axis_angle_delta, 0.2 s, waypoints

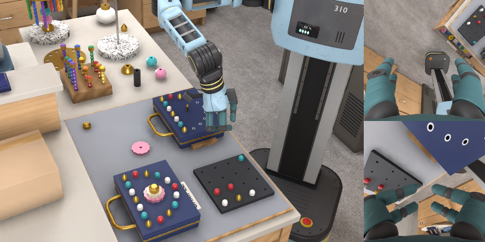R 467 -150 94, -5 34 -94, -99 -12 1, 22, tips 18 -19 109, 19 19 109, -19 19 109, -19 -19 109. L 474 234 343, 0 0 -100, 0 -100 0, 112, tips 19 66 131, 19 -66 131, -19 -66 131, -19 66 131. Base. Camera 1408 129 920, -71 -31 -64, -42 90 3

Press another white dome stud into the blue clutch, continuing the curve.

right position: 4.8 5.5 0.0; rotation: 0.13 -0.82 -0.55 0.9; thumb: 0.0 0.1 0.0; index: 0.0 0.0 0.0; middle: 0.0 0.0 0.0; ring: 0.0 0.0 0.0
left position: 0.0 0.0 0.0; rotation: -0.89 0.46 0.03 0.1
base: 0.0 0.0 0.0
